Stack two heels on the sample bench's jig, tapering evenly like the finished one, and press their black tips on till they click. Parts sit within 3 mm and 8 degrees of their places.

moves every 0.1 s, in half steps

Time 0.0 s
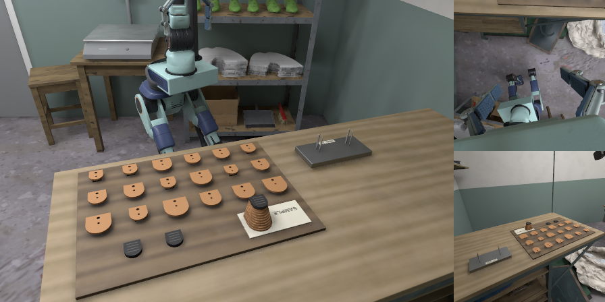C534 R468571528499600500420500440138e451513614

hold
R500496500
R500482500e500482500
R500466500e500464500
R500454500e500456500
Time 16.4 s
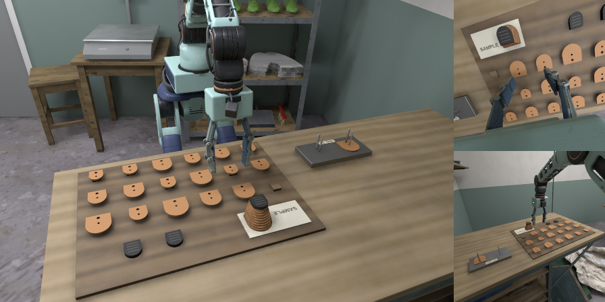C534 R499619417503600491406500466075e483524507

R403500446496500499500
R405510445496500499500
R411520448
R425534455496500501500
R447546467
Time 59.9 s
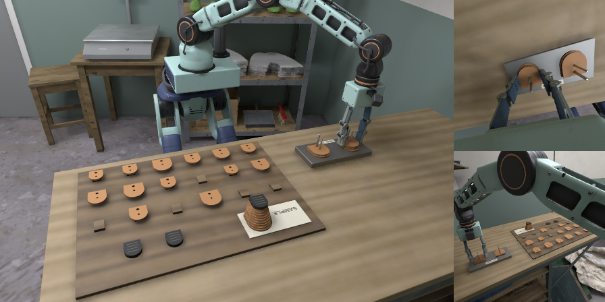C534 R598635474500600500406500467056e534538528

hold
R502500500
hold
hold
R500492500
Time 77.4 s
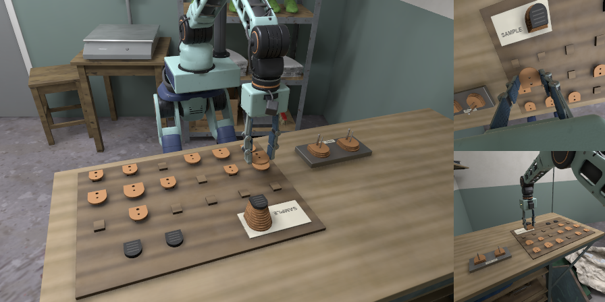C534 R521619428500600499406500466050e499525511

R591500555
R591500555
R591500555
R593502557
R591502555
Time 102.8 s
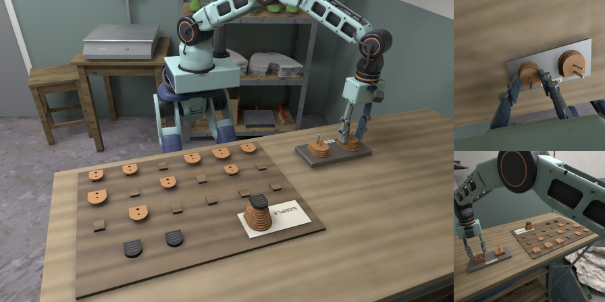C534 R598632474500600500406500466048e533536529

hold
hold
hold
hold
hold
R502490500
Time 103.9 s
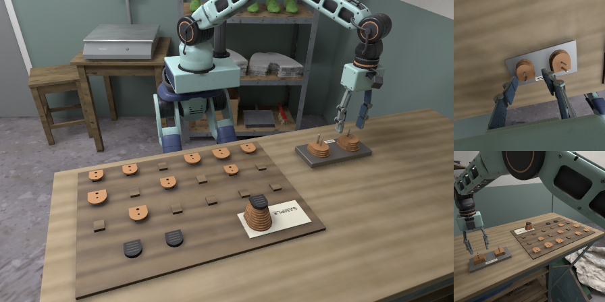C534 R592621473501600500406501466064e528528531

R397490485
R392498484500500502500
R392500484e453454509
R394500483
R395500485
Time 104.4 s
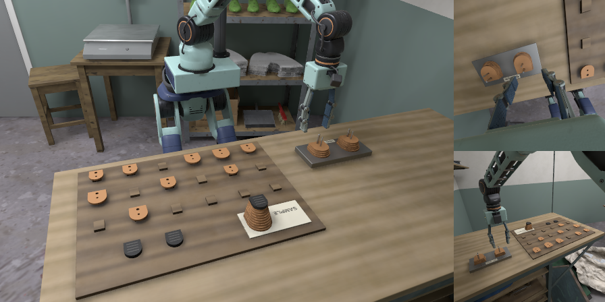C534 R566620469500600500406500466064e514513533

R392500484
R392500484
R394500483
R395498485
R395498485
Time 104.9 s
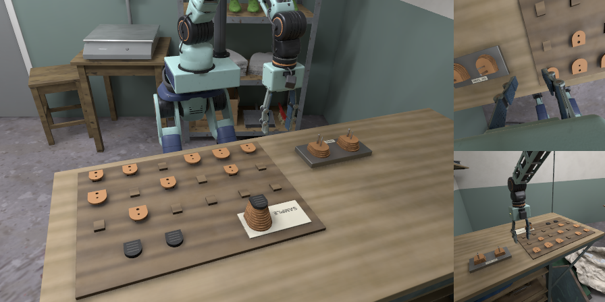C534 R534619465500600500406500466064e500506534

R393500486
R396502483
R399510485
R401522484
R417534488498498502500
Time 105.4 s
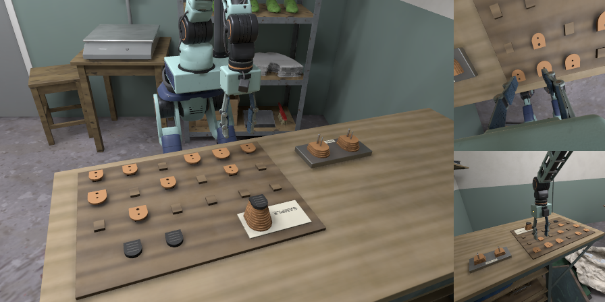C534 R506622461500600500406501466064e489503533

R442546490
R469544495500500502500
R488534498
R496520501
hold
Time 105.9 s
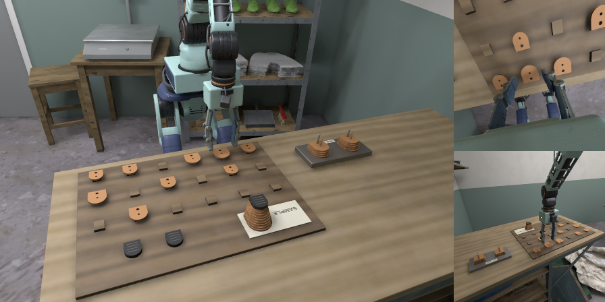C534 R497631460499600500406500465064e487505528

R500502500
hold
hold
hold
R500512498
R498524498
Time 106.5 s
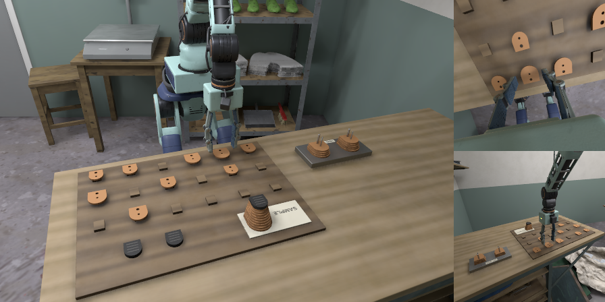C534 R497633460499600500406499465064e488506527

R498528498500502498500
R500524500
R500516500498500500500
R500508500
hold
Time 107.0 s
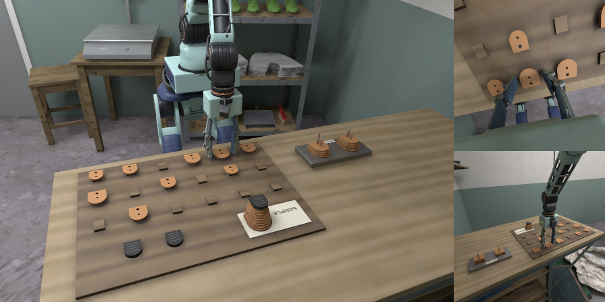C534 R497638460500600499406500466064e488508525

hold
hold
R500500500500500500476
hold
hold
hold
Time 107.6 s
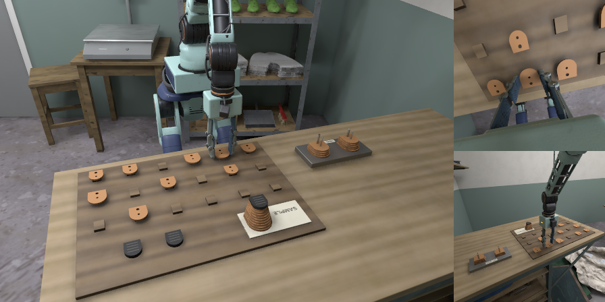C534 R497638460500600499406500466048e488508525

hold
hold
R500492500
R500478500
R504458499
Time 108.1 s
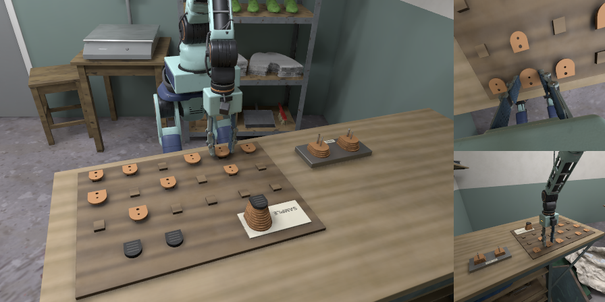C534 R497635460500600499406499466048e488507526

R508434501
R529426504
R557434506
R582454506
R596480508502500500500
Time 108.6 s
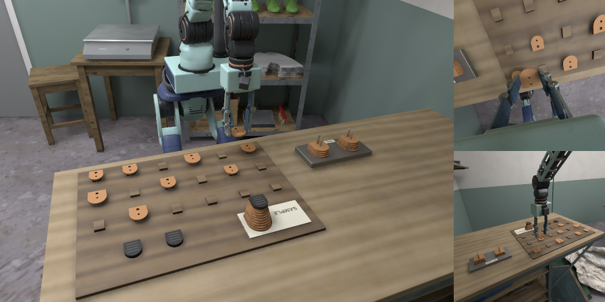C534 R508619460499600499406499466048e490502534

R602498509
R604502507
R606500506
R606500508
R604500509
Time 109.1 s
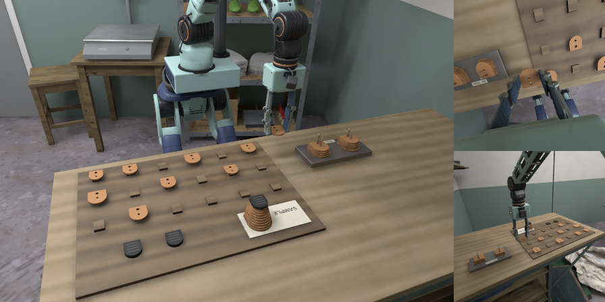C534 R540619463499600500406499466048e501507532

R602500507500500500500
R602500507e554534494
R600502507e554536496
R590502507500500498500
R576506505
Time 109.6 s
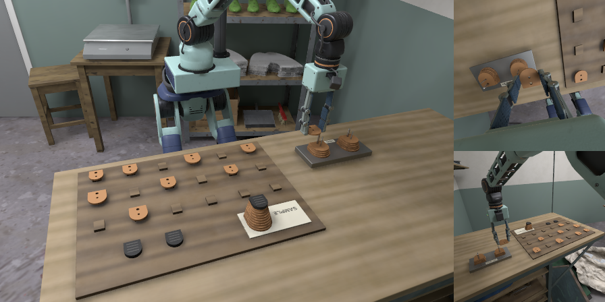C534 R564619464499600500406499466048e515517530

R553510504
R531514504
R514512502
hold
hold
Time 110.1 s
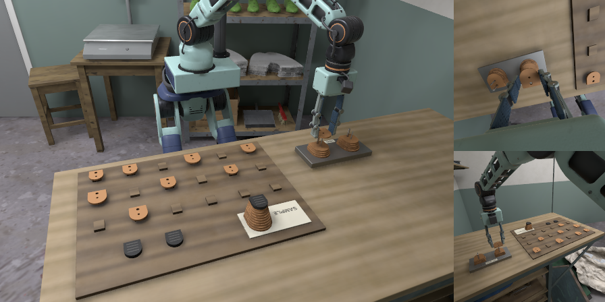C534 R572622465500600500406500466048e519521529

hold
R500500500
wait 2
R500504498
R500508498
R500510500
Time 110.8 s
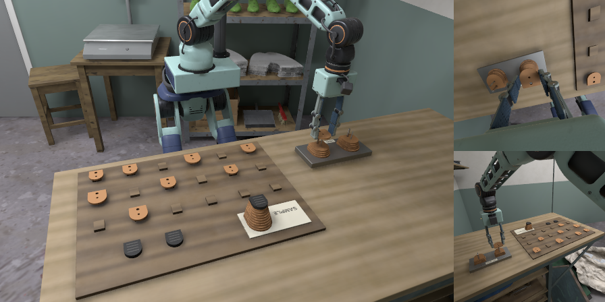C534 R572623465500600500406500466048e520521528

R500508500
R500508500
R500508500
R500506500
hold
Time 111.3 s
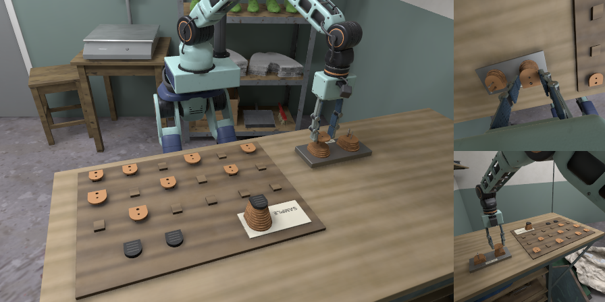C534 R572625465500600500406500466048e520522528

hold
hold
R500508500
R500518500
R500526500
R500528500
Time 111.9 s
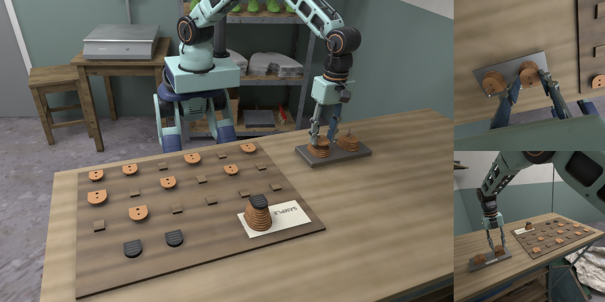C534 R572629465500600500406500466048e521523527

R500524500
R500516500
R500508500
hold
hold
R500502500502500500513
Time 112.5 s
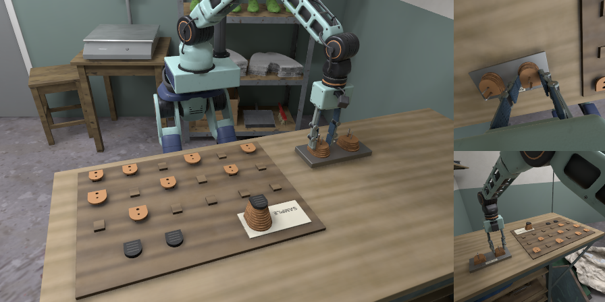C534 R572632465500600500406500466048e521524527

hold
hold
hold
R500492500
R500478500
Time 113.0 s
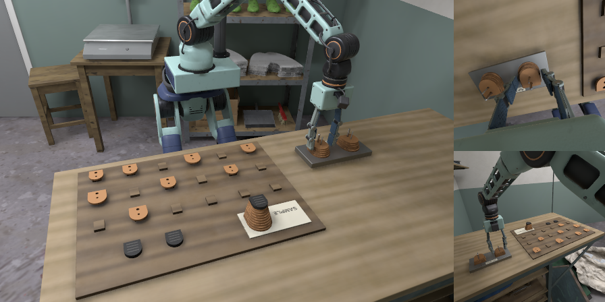C534 R572632465500600501406500466061e521525526

R494460499
R479442497
R452444493
R422468489
R403490486
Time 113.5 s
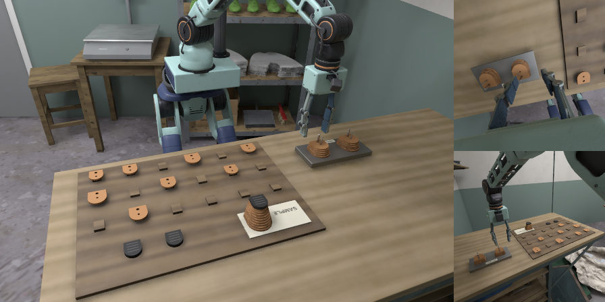C534 R562620463500600500406500466061e514516529

R397498487500502502500
R397500487
R397500487
R397500487500500500500
R397500485
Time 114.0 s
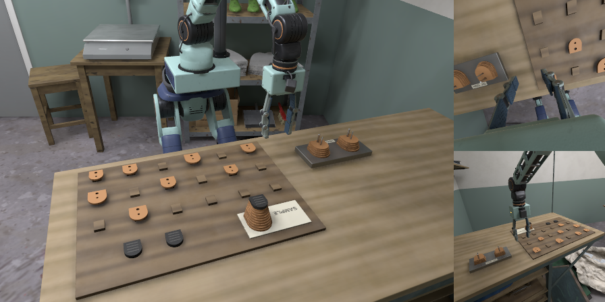C534 R534620460500600500406500467061e500508530

R399500487
R397500487
R397500487
R397500487
R397500485
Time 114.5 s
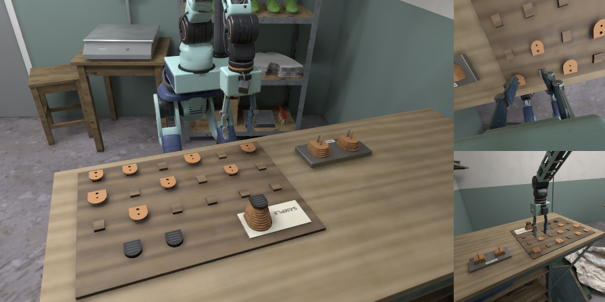C534 R506620456500600500406501467061e489504530

R397502487
R399510487
R403524488
R422538489
R446546492
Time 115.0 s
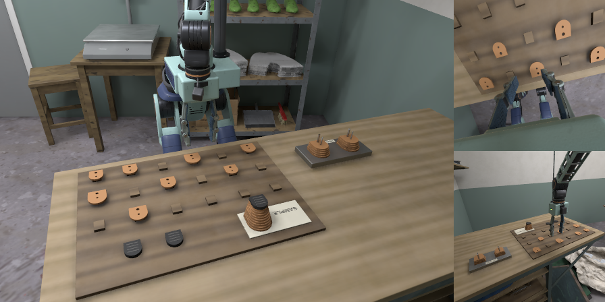C534 R480625453500600501406501467061e480505526

R471542496
R488532500
R498518500
R500508500
hold
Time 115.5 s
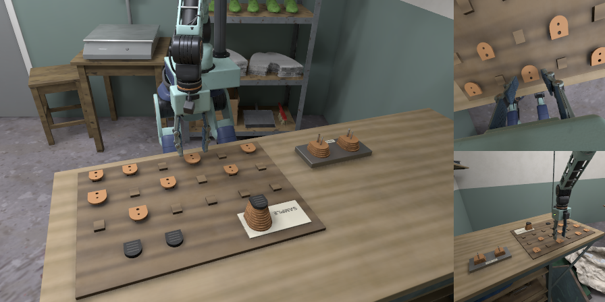C534 R476632453500600501406500467061e479508523

hold
hold
hold
R500512498498500500500
R499524496
R500526498
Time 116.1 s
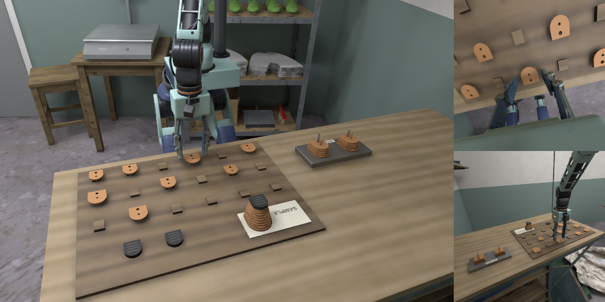C534 R475635453500600500406500467061e479509521

R500522498
R500514500
R500506500
R500502500
hold
hold
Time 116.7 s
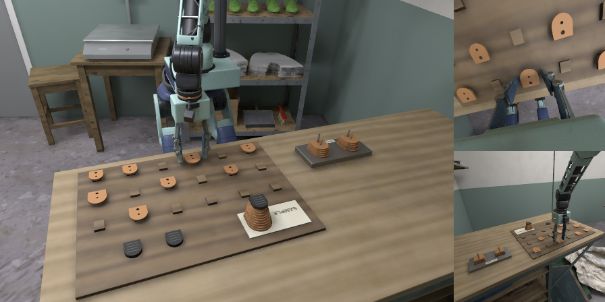C534 R475638452500600500406500467061e479510520

hold
R500500500500500502476
hold
hold
hold
hold
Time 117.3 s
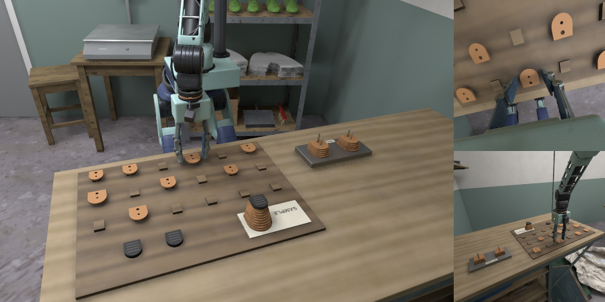C534 R475638452499600500406499467061e479510520

hold
hold
hold
hold
hold
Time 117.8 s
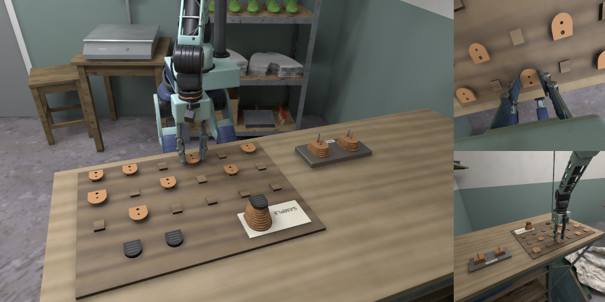C534 R475638452499600500406499467045e479510520

R500492500
R500478500
R504456501
R510432502
R531426507
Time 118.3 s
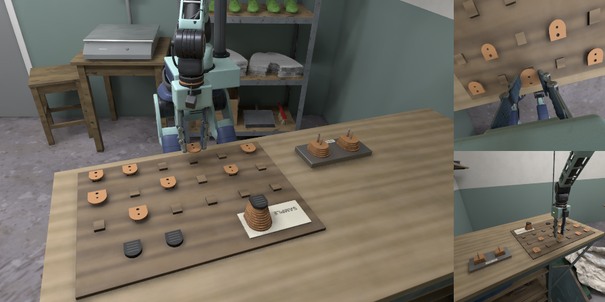C534 R477626453499600499406499467045e479506525

R561438513
R586460518500498500500
R598482520
R602496519
R604502519e544504508
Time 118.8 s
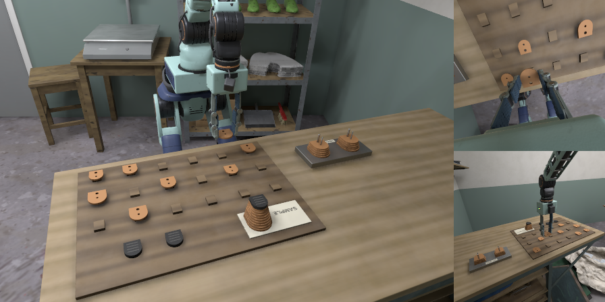C534 R502619457499600499406499466045e486503532

R604502519
R604502521
R606502521
R604500519
R602500521
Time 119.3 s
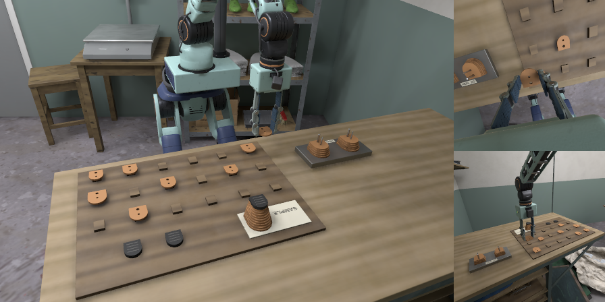C534 R531619463499600499406498466045e498505533

R602502521
R604502521
R604500519
R604500519
R604500519
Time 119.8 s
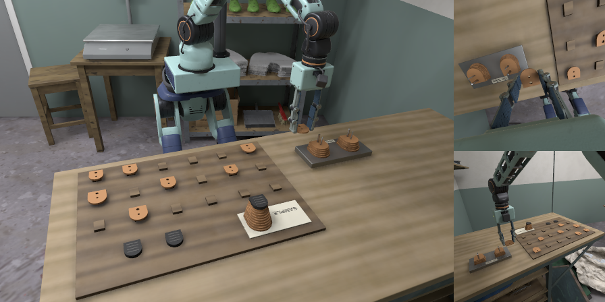C534 R559620468498600499406498466045e511512533

R604502521
R604500521502500498500
R602502519
R600502520
R592502519
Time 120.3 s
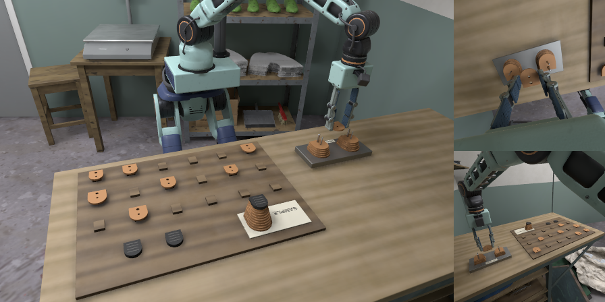C534 R587620473499600500406499466045e525524531

R577506515
R556510508
R533514505
R514510502
R506506501
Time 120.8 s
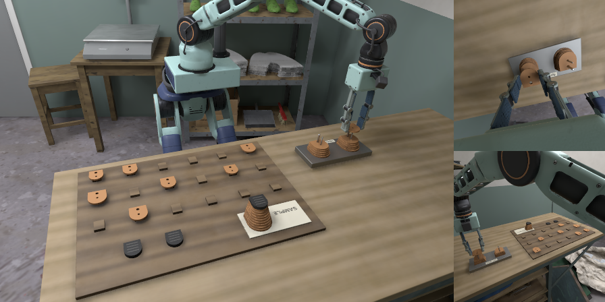C534 R598623475499600500406499466045e532533531

hold
hold
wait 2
R499500496
R499500494500502500500
R499502496
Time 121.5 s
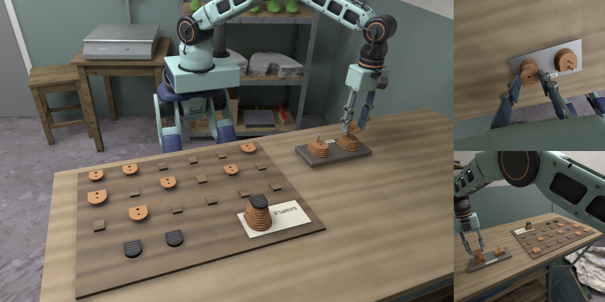C534 R598623474499600500406499467045e532533530

R500506498500502500500
R500510500
R500510500
hold
hold
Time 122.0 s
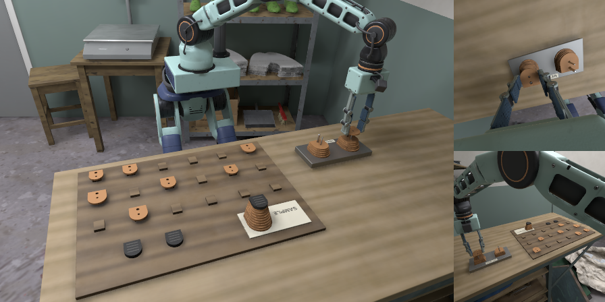C534 R598625474500600500405499468045e533534530

hold
R500508500
R500516498
R500522498
R500522498
R500518498
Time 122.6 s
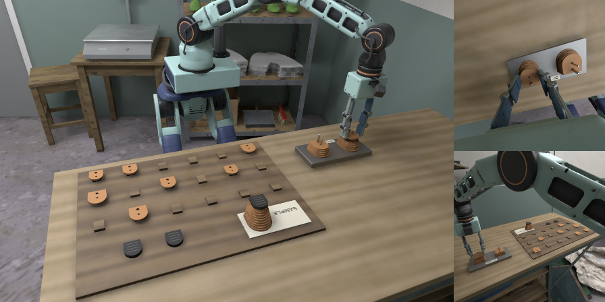C534 R598628474499600500405499467045e533536529

R500512498
R500508500
hold
hold
hold
